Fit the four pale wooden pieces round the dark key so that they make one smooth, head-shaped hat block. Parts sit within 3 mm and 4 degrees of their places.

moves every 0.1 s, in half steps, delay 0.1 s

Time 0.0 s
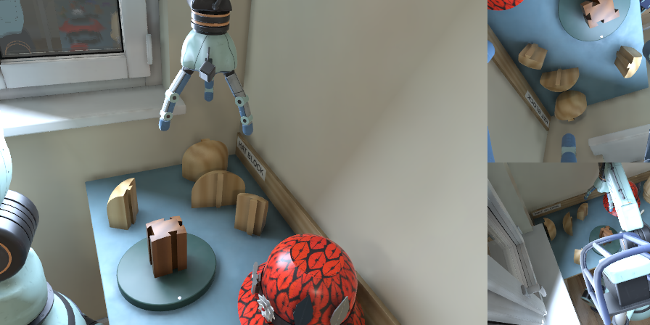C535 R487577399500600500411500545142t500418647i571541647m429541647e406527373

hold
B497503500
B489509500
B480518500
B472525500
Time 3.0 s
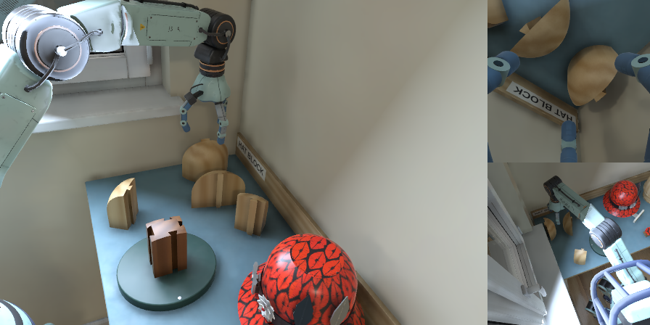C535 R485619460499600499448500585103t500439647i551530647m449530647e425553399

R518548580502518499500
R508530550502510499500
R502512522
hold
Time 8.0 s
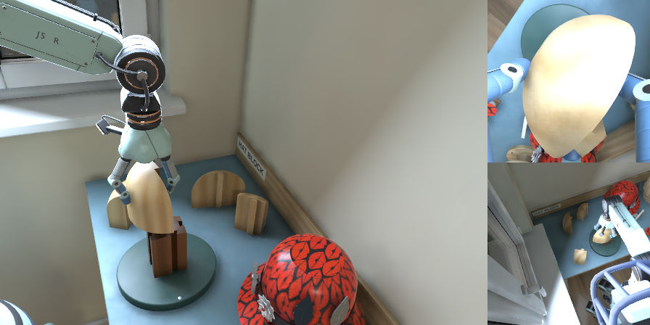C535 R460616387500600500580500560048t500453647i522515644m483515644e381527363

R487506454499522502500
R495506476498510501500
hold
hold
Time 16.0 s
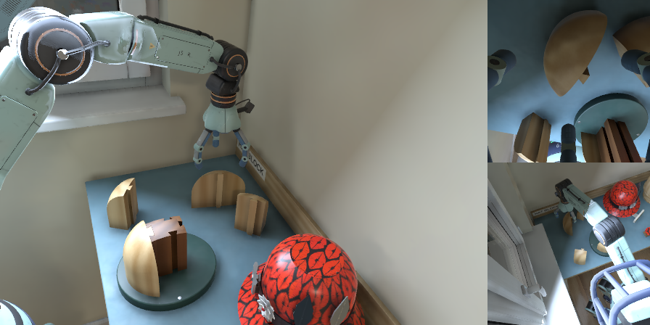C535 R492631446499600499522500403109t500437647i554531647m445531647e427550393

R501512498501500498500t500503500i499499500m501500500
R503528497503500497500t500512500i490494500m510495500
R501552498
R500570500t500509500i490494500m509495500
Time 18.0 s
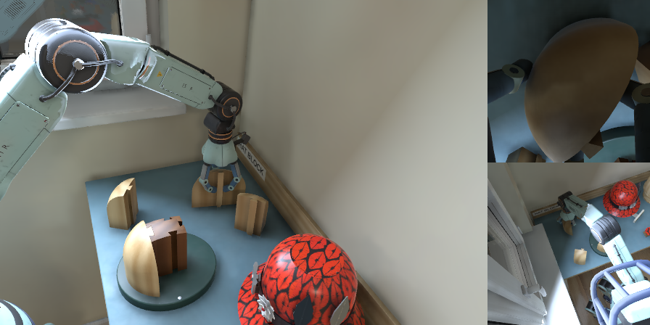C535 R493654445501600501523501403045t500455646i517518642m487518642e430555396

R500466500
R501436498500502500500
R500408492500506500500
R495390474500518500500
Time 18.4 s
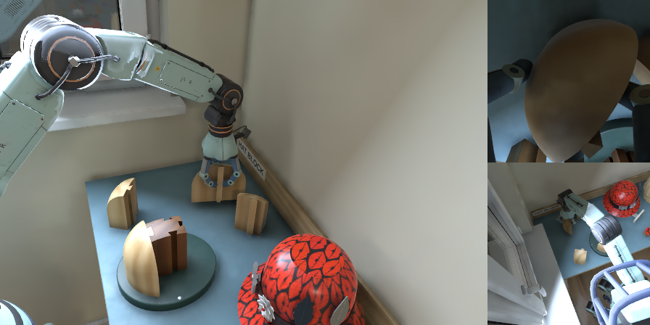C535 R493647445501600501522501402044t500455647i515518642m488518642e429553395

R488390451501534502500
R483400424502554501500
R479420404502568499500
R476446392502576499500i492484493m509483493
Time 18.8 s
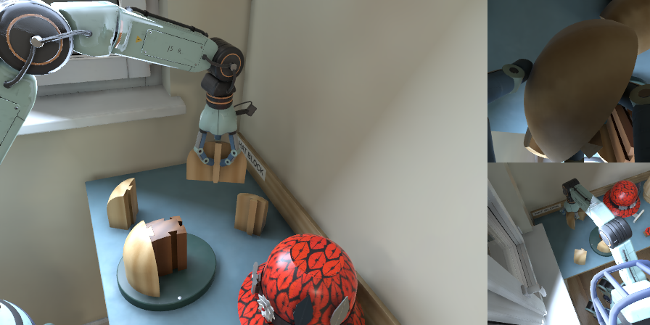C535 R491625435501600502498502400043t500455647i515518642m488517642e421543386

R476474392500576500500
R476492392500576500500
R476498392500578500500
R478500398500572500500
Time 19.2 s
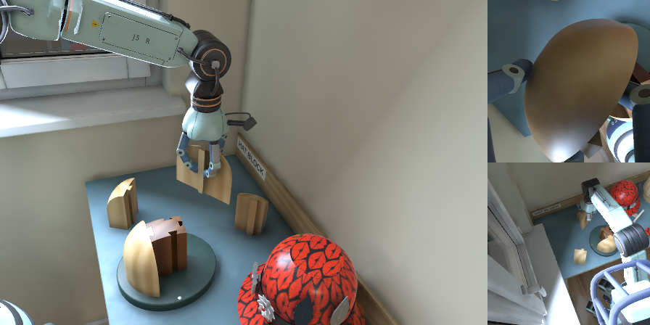C535 R486618412502600503444504417043t500455647i515517642m488517642e408533374

R480500408499566498500
R486500433499548498500
R491500459500528500500
R497500480498514501500
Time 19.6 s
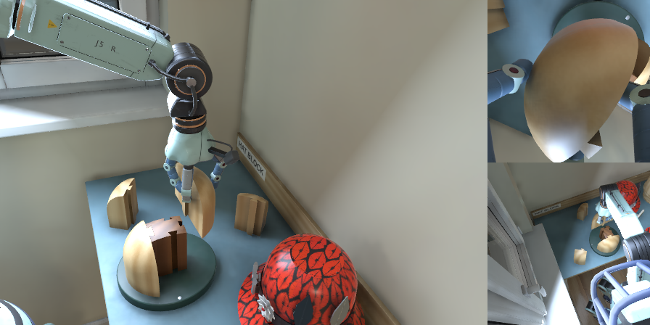C535 R481618393504600502412505452043t500455647i515517642m488517642e399530368

hold
hold
Ri492483493m508482493
R500500500
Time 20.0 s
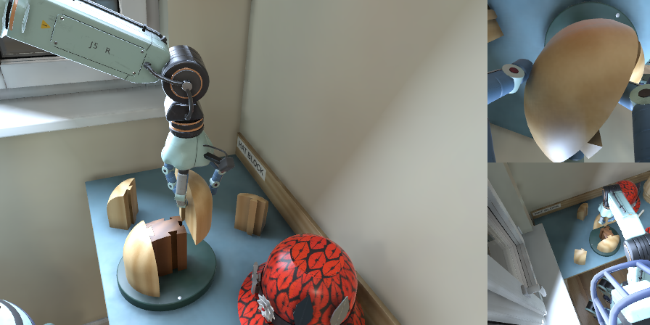C535 R481618391504600501410504458043t500455647i515517642m488517642e398529368

R498504501499498498500
R499508502
R499510502
R498512501
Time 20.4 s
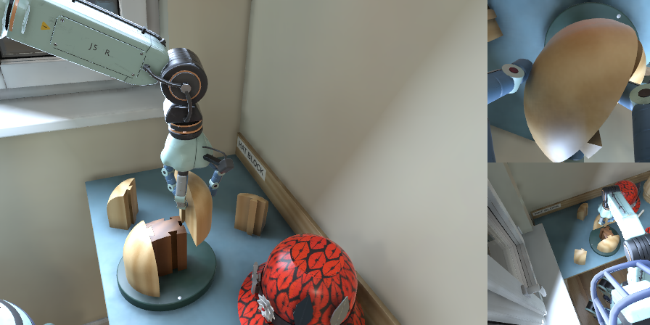C535 R481619391505600501410505457043t500454647i515517642m488517642e398529368

R498514499
R498516499
R498522499
R498528501
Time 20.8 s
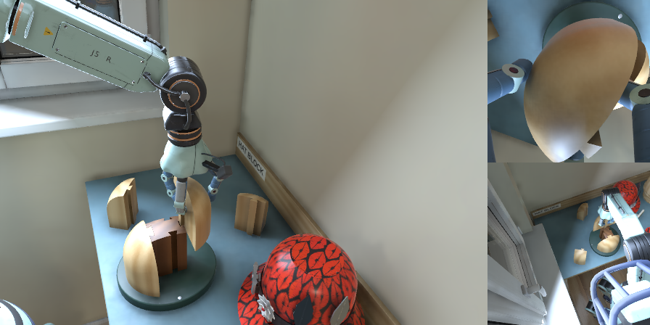C535 R480623391505600501410505457043t500454647i515517642m488517642e399530368

R500532500i492482493m507481493
R501530502
R501522502
R502514501
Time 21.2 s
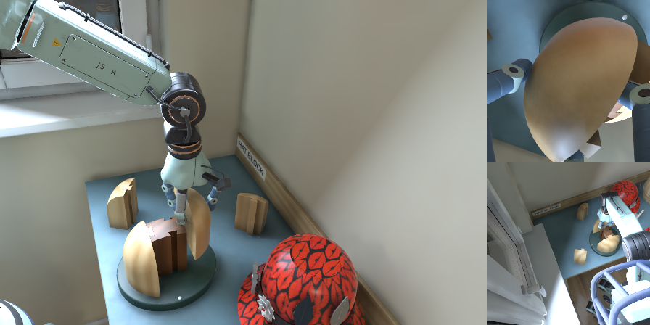C535 R480630391505600501410505457043t500454647i515517642m488517642e402530369

R502508501
hold
hold
hold
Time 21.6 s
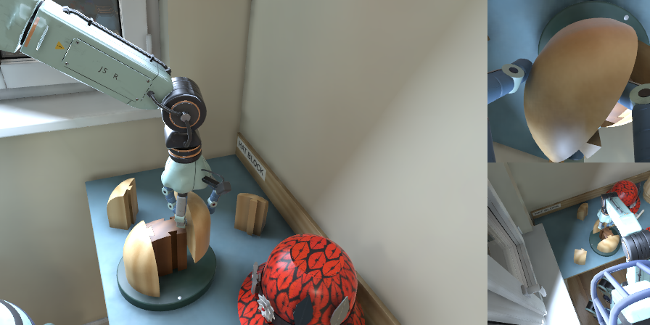C535 R480631391504600501410504457043t500454647i515517642m488517642e403531370

R509498502499500504500t500522495i492490495m507488495
R516498504500500508500t500507499i498495499m502495499
R518498505500500506500t500499500i501500500m499500500
R518498505501500502500t500495500i503499500m498499500
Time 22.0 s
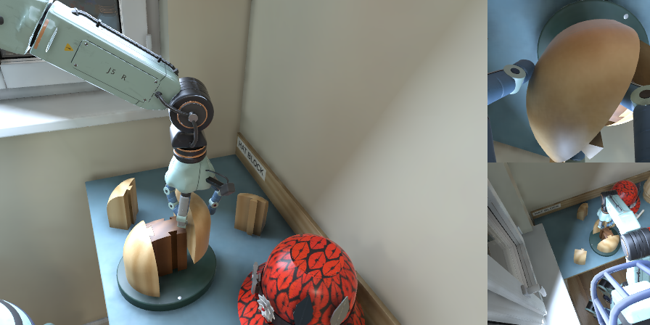C535 R481631391500600500410500457046t500456646i515521643m487521643e405531370

R516498506t500492500i505499500m496498499
R512498505t500489500i523504502m478507502
Rt500495500i528505503m469503503
Rt500501500i529504502m467503502
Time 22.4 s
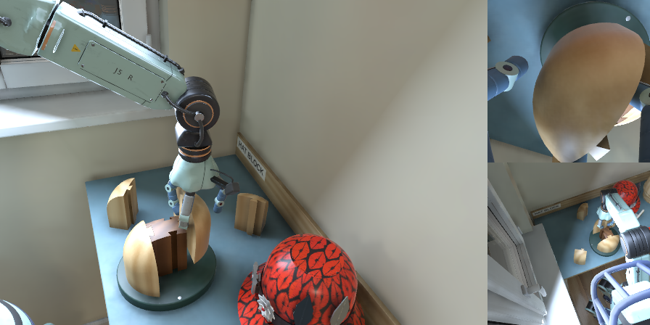C535 R483631392500600501410500457069t500447647i526528644m476528644e407532371

Rt500505500i524497500m475500500
Ri516495499m484498499
Ri509495500m490496499
R500514500i500498501m505495501
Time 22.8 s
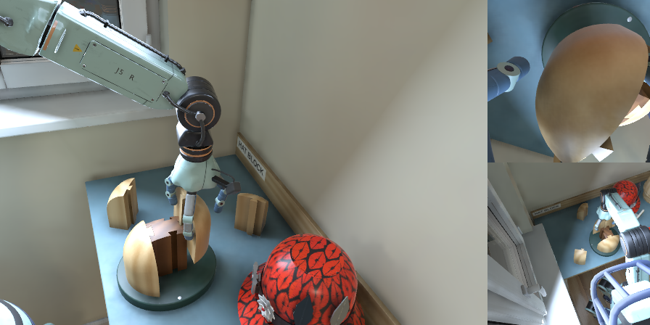C535 R483631392500600501410500457099t500450647i553530645m446530645e408532371

R500536500t500507499i487493501m513493501
R498546499t500516498i474487499m526487500
R495546497t500524495i465480494m533481495
R496546499t500522495i469480493m530481493
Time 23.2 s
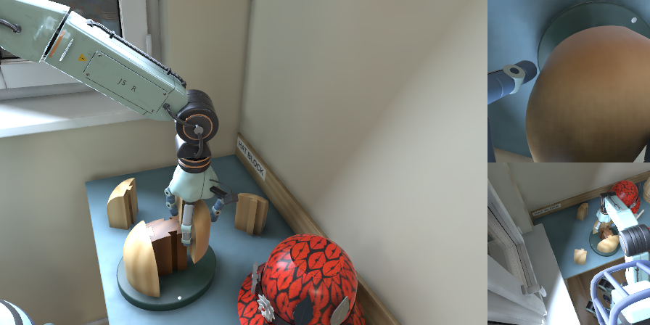C535 R482638391500600501410500457075t500460646i540526646m460526646e409533372

R498550501t500494501i504498501m496498501
R500558500t500493501i509500502m490501502
R500564500i510500502m488501502
R500556500t500496500i508499501m490499501
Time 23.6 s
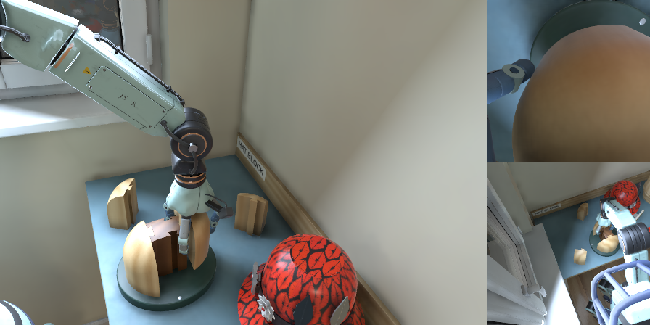C535 R481647391501600501410501457074t500454647i538524646m463524646e412534373

R500548500t500500499i505499501
R500538500t500501500
R500528500t500502500m499499500
R500520500i499499500m501499500
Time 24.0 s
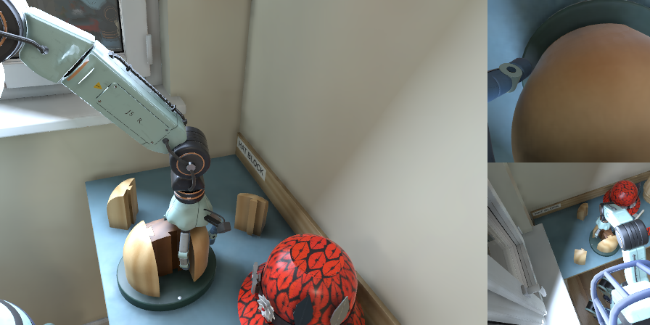C535 R481656391501600501410501457082t500453646i544523647m455523647e417536374

R500512500t500503499i497500499m503500499
R500508500t500509499i488495498m512496498
Rt500514497i482491496m519492496
Rt500512498i487493498m513493498
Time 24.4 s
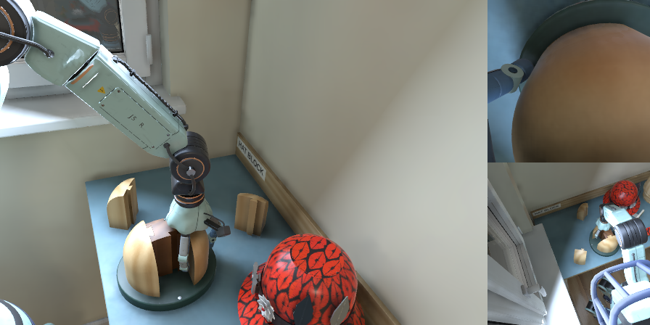C535 R481658391501600501410501457073t500455646i538522646m462522646e418537375

Rt500508499i499496500m501496500
Rt500505499i504498500m495499501
R500502500t500502500i502499500m498499500
R500498500t500500499i499500500m501500500
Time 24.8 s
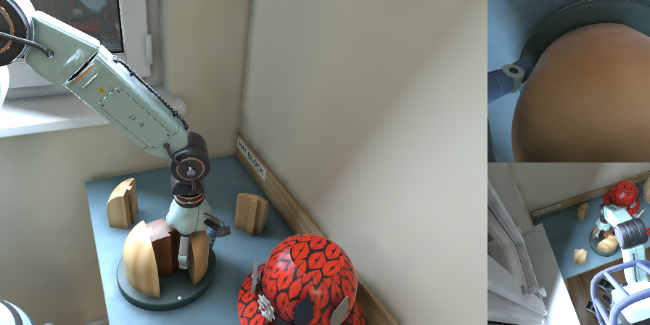C535 R481658391501600501410501457068t500455646i535521646m465521646e418537375

R500486500t500498500i500501500m500501499
R501468502t500496500i502502500m498502500
R501438502t500487500i514507500m486507500
R500410500t500476500i526513500m474513500
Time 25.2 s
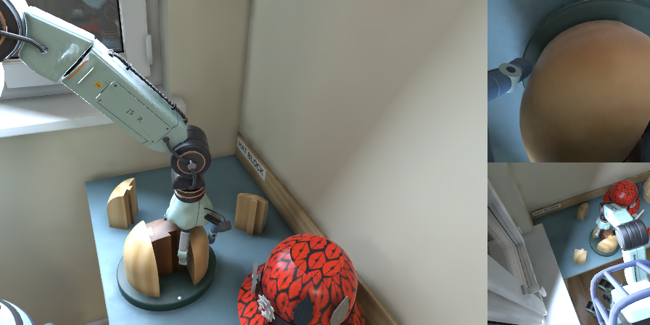C535 R481653391500600501410501457073t500451646i536523646m465523645e416536374

R500394500t500483500i522511500m479510500
R500392500500498500500i513506500m487506500
R491412505499484502500t500499500
R477444515499468502500
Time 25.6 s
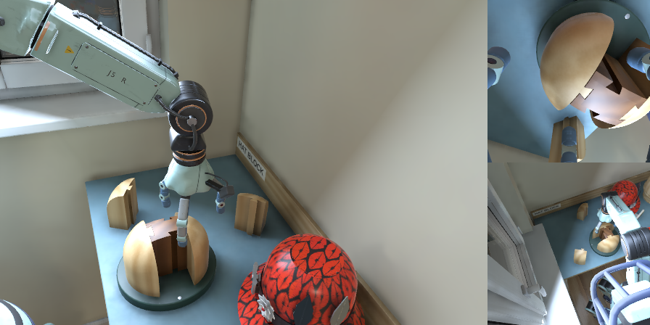C535 R481630391501600501411501455119t500432646i559534646m442534646e405531370

R460472528500444500500
R444490537500420500500
R431500544500402500500
R428502547501396502500
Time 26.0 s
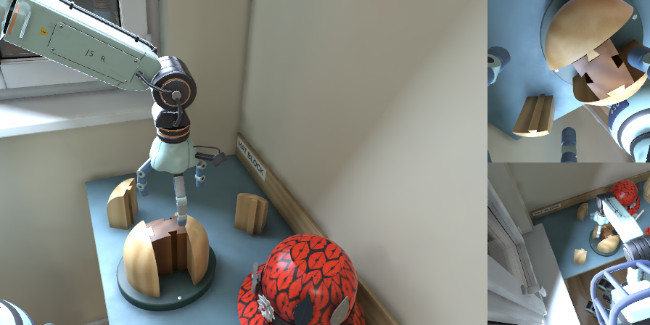C535 R471625397500600500442501419120t500432646i559534646m441534646e397529368

R428500547501394502500
R428500547500394500500
R427500545500394500500
R426500548501394502500
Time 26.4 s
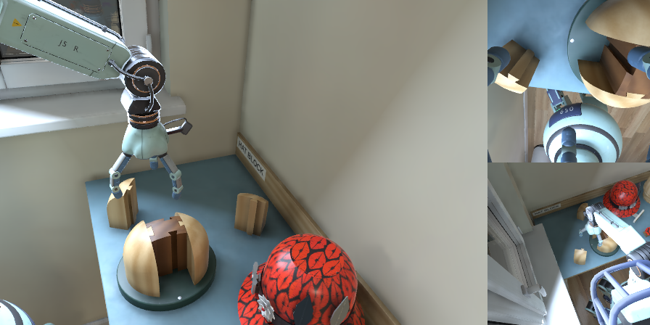C535 R455625407501600500518500402120t500432646i559534646m441534646e389528365

R426500548501394502500
R428500547501396502500
R431506544501400502500
R437514541501408502500
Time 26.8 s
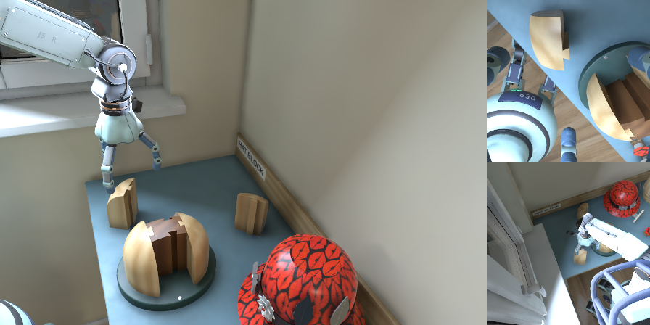C535 R439625418501600500583499444120t500432646i559534646m441534646e385527360

R451522532501430502500
R469528521501454502500
R484522511501476502500
hold
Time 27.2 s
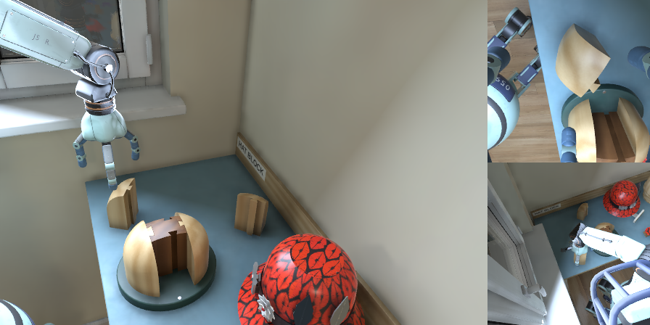C535 R430630423500600500599500487120t500432646i559534646m441534646e386527360

hold
hold
R500500500
R500508500t500512500i492496500m508495500
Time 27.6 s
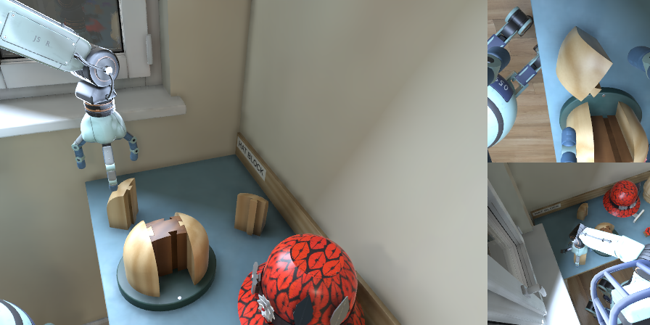C535 R429630424500600500599500489120t500432646i559534646m441534646e387527360

R498528501501502502500t500515500i489494500m511493500
R498546501i489494500m511493500
R498558501t500505500i489494500m511493500
R500556500i489494500m511494500
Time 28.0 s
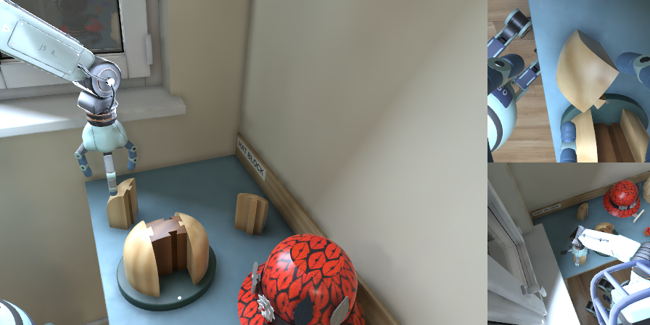C535 R429638424499600500599501488095t500446646i549528646m452528646e388527363

R500540500t500502500i490494500m511494500
R500522500502500499500t500505500i490494500m511494500
Rt500508500i501501500m500501500
Rt500511500
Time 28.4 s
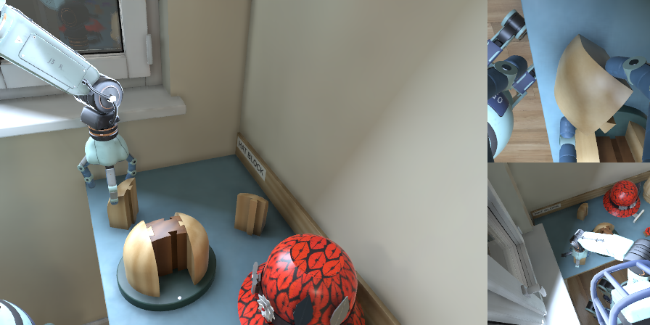C535 R429645424499600501599501488081t500449647i542523647m459522647e391528367

Rt500512500
Rt500508500i499500500m501500500
Rt500500499i494497500m506497500
Rt500501499i489494499m512494499
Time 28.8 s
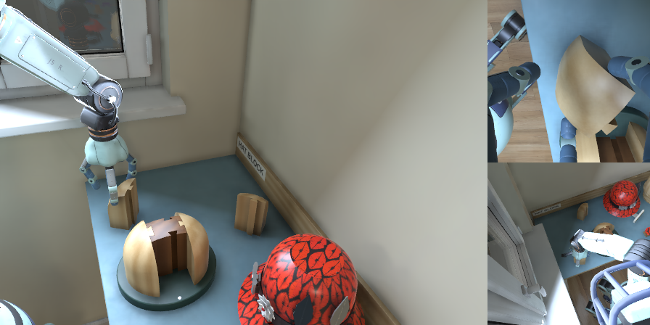C535 R429645424499600501599501488076t500461647i543525647m457524646e391528367

Rt500505498i484491497m517491497
Rm516492497
hold
R500500500
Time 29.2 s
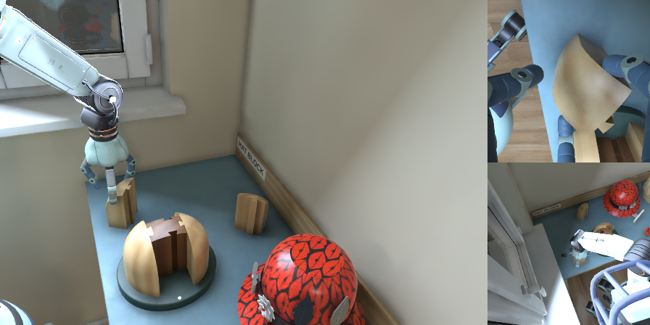C535 R429645424499600501599501488067t500465645i542519646m460518646e391528367

hold
hold
hold
hold
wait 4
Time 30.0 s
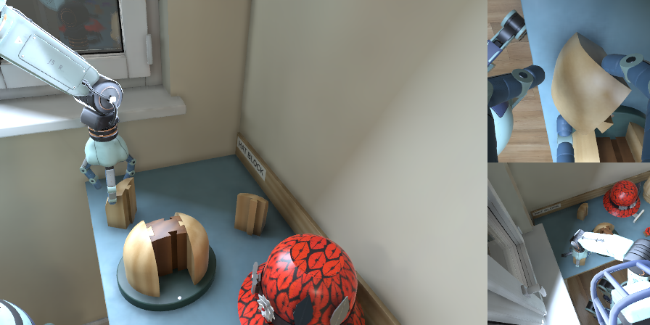C535 R429645424499600501599501488066t500466645i542519646m460517646e391528367

hold
hold
R500486500
R500466500
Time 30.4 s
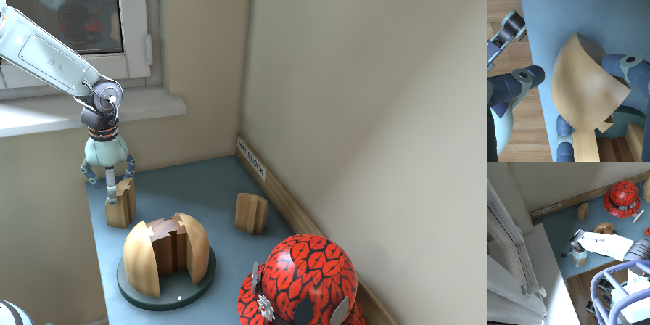C535 R429645424499600501599501488066t500466645i542518646m460517646e391528367

R502436499
R508410498500496500500
R525396493500480500500
R544392486500462500500
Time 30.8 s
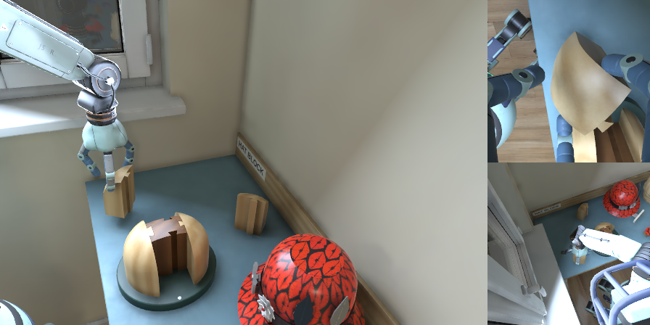C535 R430633423499600501599501489066t500466645i542518646m460517646e387527361

R567402471498442499500
R583414456498424499500
R585442439500416500500
R581470425500414500500
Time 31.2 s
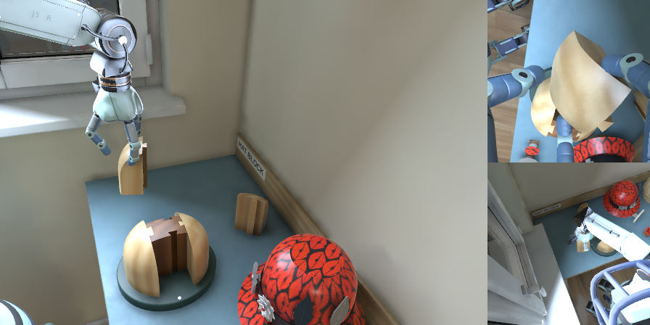C535 R443611417499600501595501530066t500466645i542518646m460517646e383527359

R572490417498414499500
R564500411498414499500
R558502409499414498500
R551502409499414498500
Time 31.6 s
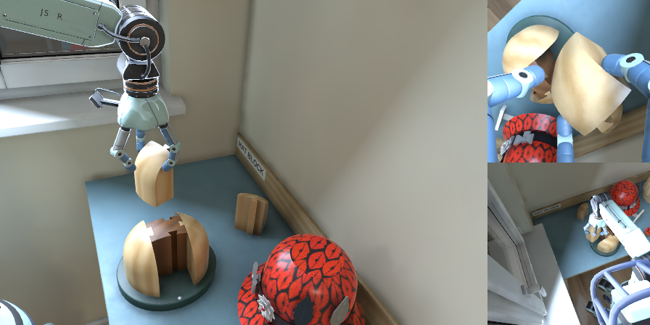C535 R459607400498600501558500581066t500466645i542518646m460517646e383527362

R549502409499414498500
R548502412499416498500
R548502418498420499500
R543502430498428499500
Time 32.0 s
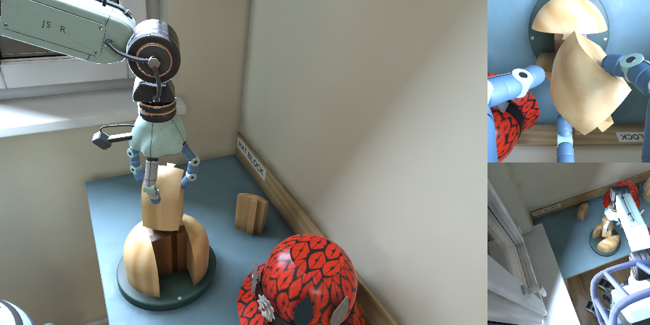C535 R470607381499600502498498600066t500466645i542518646m460517646e387527365

R534506449498446499500
R520510469499468498500
R509506487500484500500
R503502497
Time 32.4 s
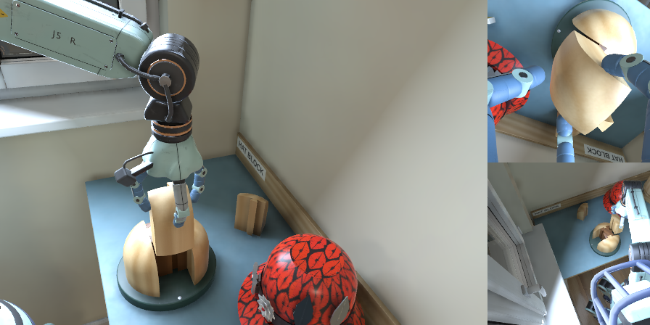C535 R477608370499600501459499591066t500466645i542518646m460517646e392528366

hold
R500500500
hold
hold
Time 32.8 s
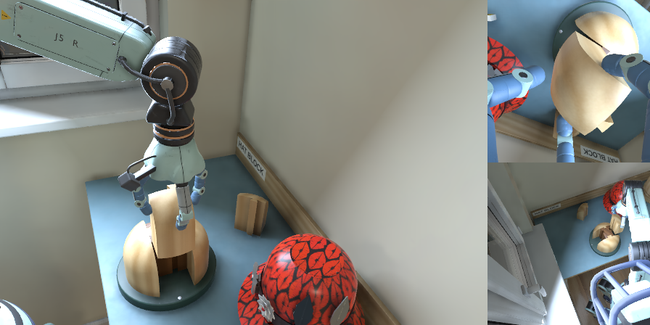C535 R477609369499600501457499590066t500466645i542518646m460517646e393528366

hold
hold
hold
hold
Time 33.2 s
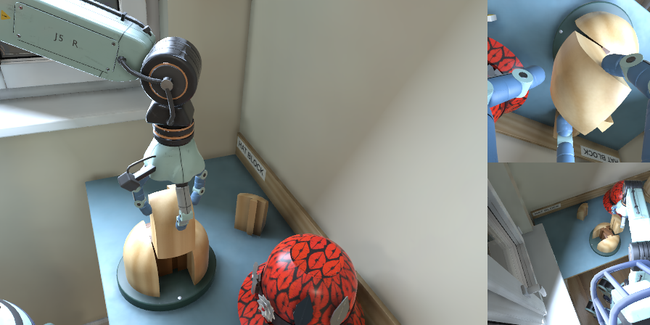C535 R477609369499600500457499590066t500466645i542518646m460517646e393528366

hold
R500502500502498499500
R500504500504498501500
R500506500
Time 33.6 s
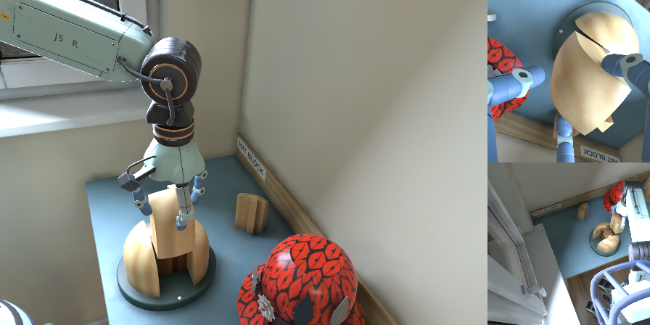C535 R477609369499600501456499590066t500466645i542518646m460517646e393528366

R500510500
R499510502
R499510502
R499510502
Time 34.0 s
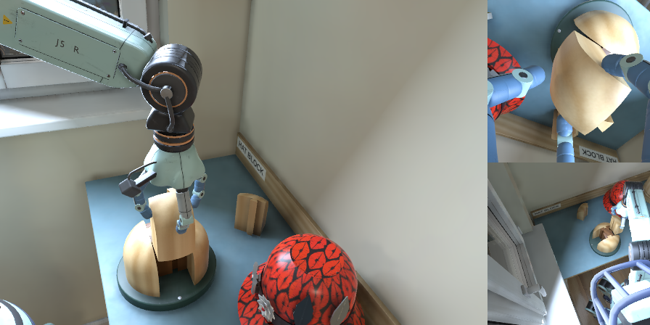C535 R477611369499600502456497590066t500466645i542518646m460517646e394528366

R499510502
R498506501
hold
hold
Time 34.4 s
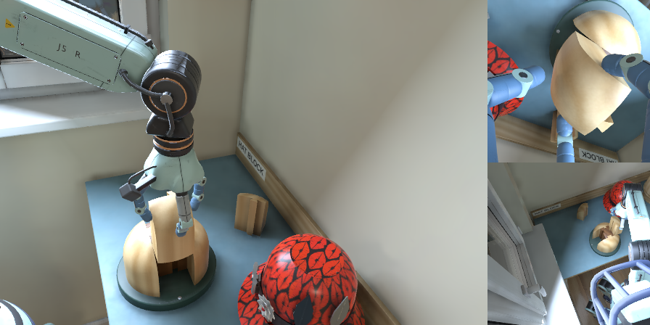C535 R477613370499600502456497590066t500466645i542518646m460517646e394528366

hold
R500508500
R500518500498500501500
R500534500
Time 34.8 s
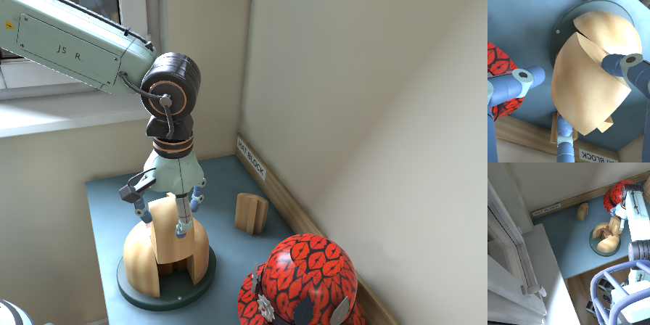C535 R477614370499600502456497590066t500466645i542518646m460517646e394528366

R500548500
R500554500
R500556500
R498554501
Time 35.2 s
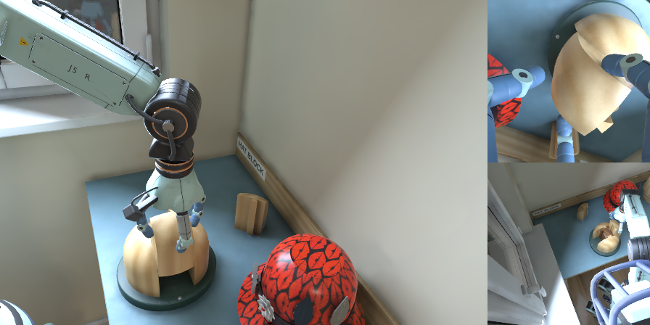C535 R477625370498600501456498590066t500466645i542518646m460517646e397529366

R498550501
R500538500i485497498
R499524498
R500512500
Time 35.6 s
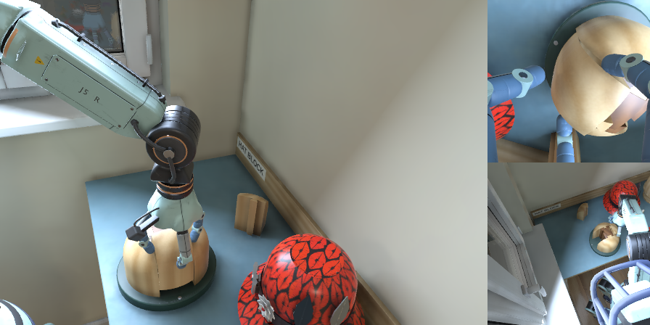C535 R477635370498600501456498590066t500466645i542518646m460517646e402530367

hold
hold
hold
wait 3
R501498498i486496498m513496498
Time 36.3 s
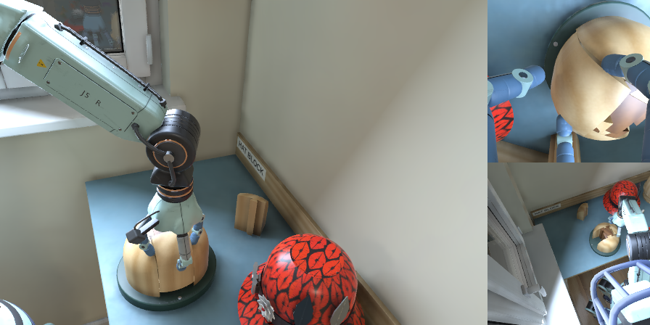C535 R477636370498600501456498590066t500466645i542518646m460517646e403530367

R501496496t500495501i490498499m509499499
R501496496t500482503i503505502m496506502
R503494495t500472502i515512501m484513501
R503492495t500475501i517514500m481515500
